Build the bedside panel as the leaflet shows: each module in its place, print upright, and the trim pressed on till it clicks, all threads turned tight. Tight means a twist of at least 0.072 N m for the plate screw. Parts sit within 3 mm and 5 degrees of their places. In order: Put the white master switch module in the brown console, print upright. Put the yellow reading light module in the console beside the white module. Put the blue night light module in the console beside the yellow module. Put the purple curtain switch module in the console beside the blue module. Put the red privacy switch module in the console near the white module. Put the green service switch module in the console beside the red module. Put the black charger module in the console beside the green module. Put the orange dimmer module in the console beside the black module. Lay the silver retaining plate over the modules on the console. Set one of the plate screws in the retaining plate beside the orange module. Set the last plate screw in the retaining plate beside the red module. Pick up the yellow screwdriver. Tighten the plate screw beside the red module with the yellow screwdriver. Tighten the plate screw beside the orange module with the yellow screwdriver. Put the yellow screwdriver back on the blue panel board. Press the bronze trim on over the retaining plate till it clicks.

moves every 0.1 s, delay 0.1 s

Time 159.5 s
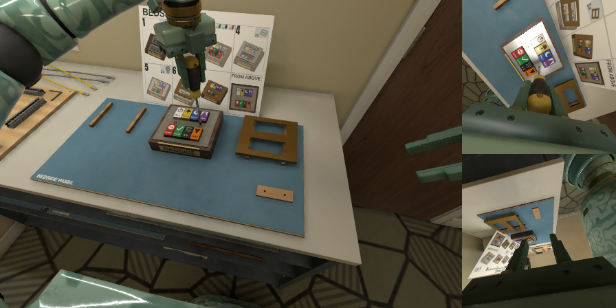C552 R571567294431571515479500402043e633558224 L478570356500600499592500540033e421536317 E512552

L500503499499558499500e503509501
L500503499499558499500e500504500
L500503499499554499500e499503500
L500503499499535500500
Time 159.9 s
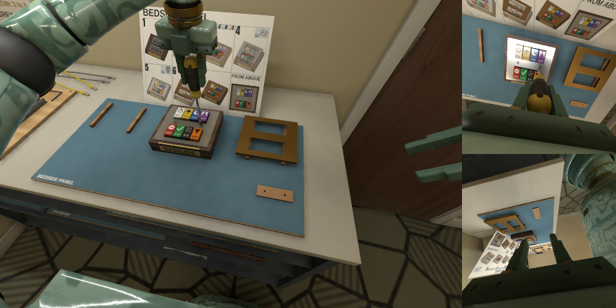C552 R571568295431571515479500402043e633558225 L478570356499600500590501457033e422538317 E512552

hold
L500503499499503499500
hold
hold
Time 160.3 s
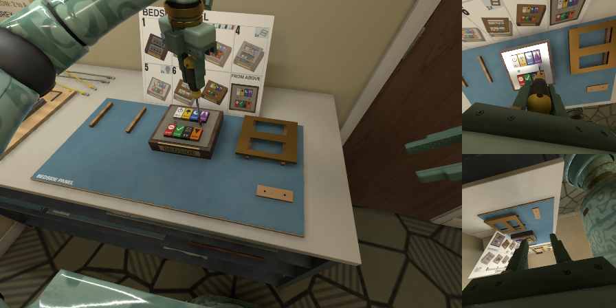C552 R571567295431571515479500402043e633558225 L478570356498600501580502440033e422538317 E512552

L500498500
L500494499499496499500
L500494499500477499500
L500496499500455500500
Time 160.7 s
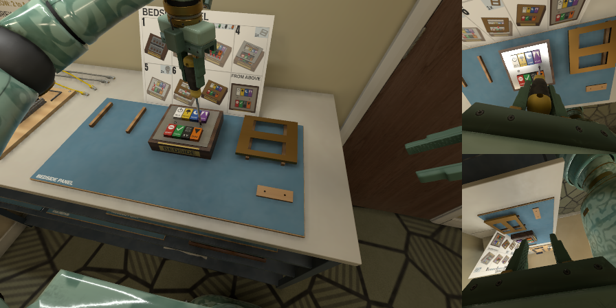C552 R571567294431571515479500402043e632558224 L478569356499600499584500445033e421536317 E512552

L500498499500445500500
L500499500500444500500
L500499500500443500500
L499499500501443500500
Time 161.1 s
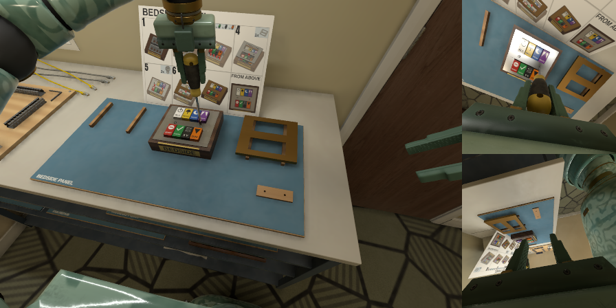C552 R571567294431571515479500402043e632558224 L478569356500600498597500523033e420528316 E512552

L499499500501444500500
L500499500500443499500
L500499499500443499500
L500499499500443500500
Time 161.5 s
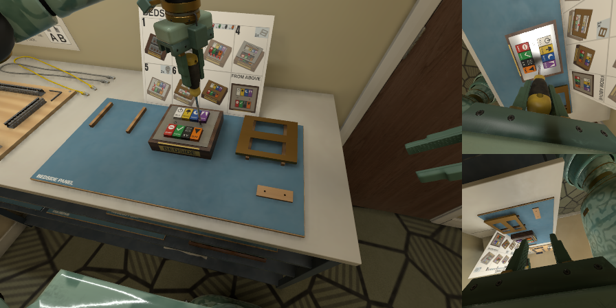C552 R571567294431571515479500402043e633558224 L478569356502600499555500583033e419523315 E512552

L500499500500444500500
L500499500500444500500
L499499500500443500500
L499499500500443500500
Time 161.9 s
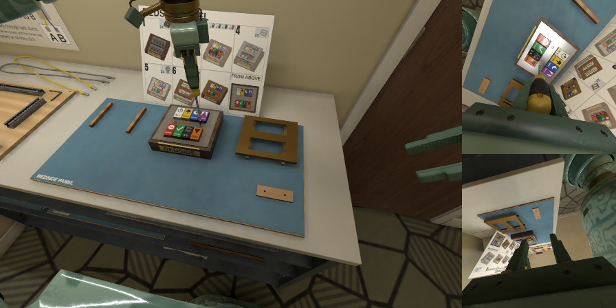C552 R571567294431571515479500402043e632558224 L478569356502600500464500593033e419515312 E512552

L500499500500443499500
L500499500500443500500e505482494
L499498499500443500500
L499498499500444500500e504488496
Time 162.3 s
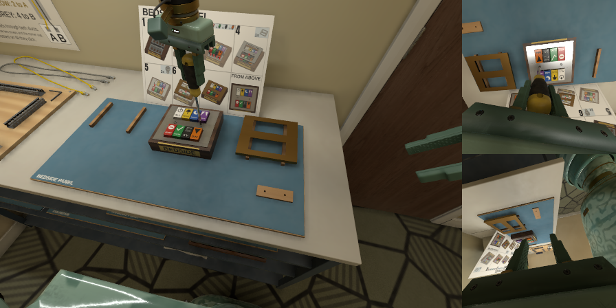C552 R571567294431571515479500402043e633558224 L478569356502600501410501543033e420510311 E512552

L499499499500443500500e500497498
L499500500500443500500e500501500
L500500500500443500500e501500500
L500499499500448500500e502497499
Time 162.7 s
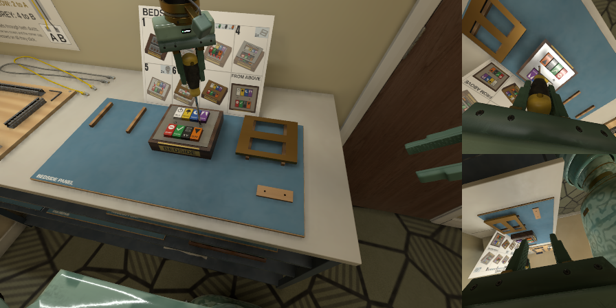C552 R571567294431571515479500402043e633558224 L478568356501600502408501460033e421507310 E512552

L500499499501467500500
L500499500501488500500
L499499500500498500500
hold
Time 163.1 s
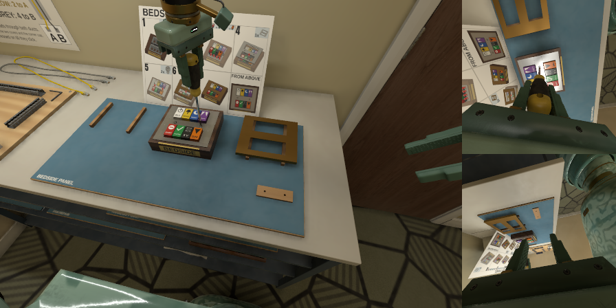C552 R571568295431571515479500402043e632558224 L478569356500600502439502420033e422506310 E512552

hold
L500500499
L500501498
L499504499
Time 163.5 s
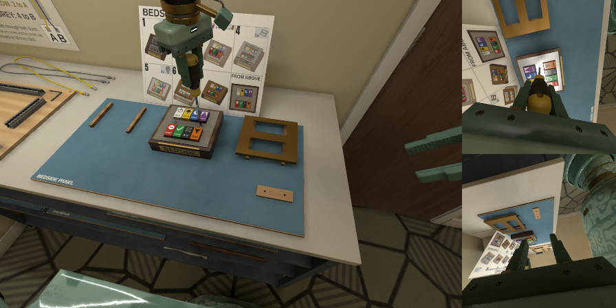C552 R571568295431571515479500402043e632558224 L478569356500600502439501421033e422506310 E512552

L499507499500503500500
L500505499500523500500
L500503499500545500500
L500503500499555500500
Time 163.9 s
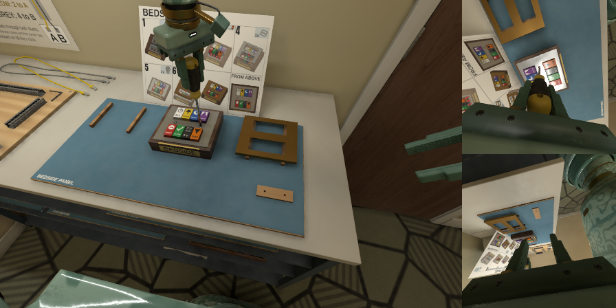C552 R571568295431571515479500402043e632558225 L478570356500600503416502445033e420510311 E512552

L500503500499557500500
L500503499499558500500
L500503499499558500500
L500503499499558500500
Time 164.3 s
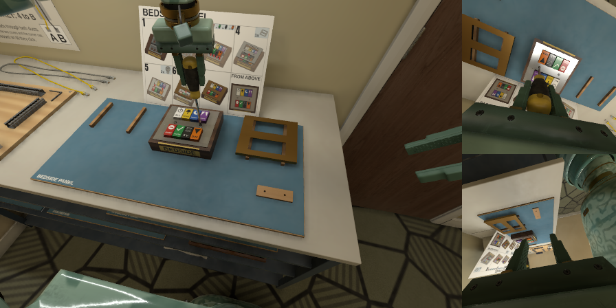C552 R571568295431571515479500402043e632558224 L478570357502600502404501527033e418518313 E512552

L501503499499558500500
L501503499499558500500
L501503499499558500500
L500503499499558500500
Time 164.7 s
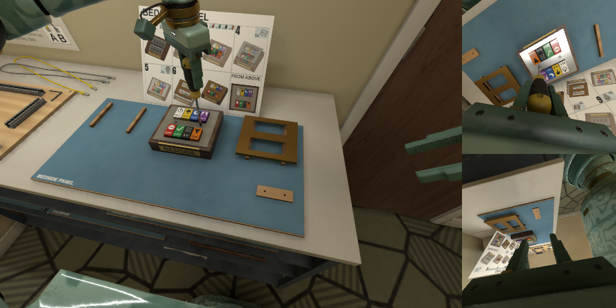C552 R571568295431571515478500402043e632558224 L478570357502600501448500585033e418523314 E512552

L500503498500557500500
L500503498500557500500
L500503499499558500500
L500503499499559500500
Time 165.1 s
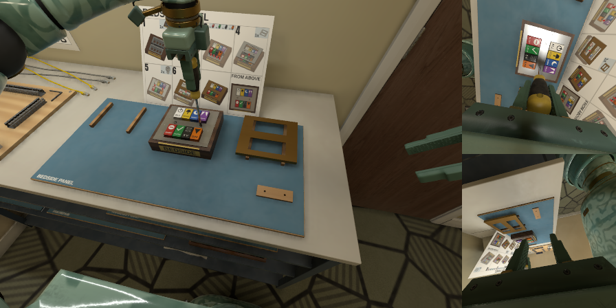C552 R571568295431571515479500402043e632558225 L478570356502600500530499595033e418529316 E512552

L501503499499558500500
L501503498499558500500
L500503498499558500500
L500503498499558499500
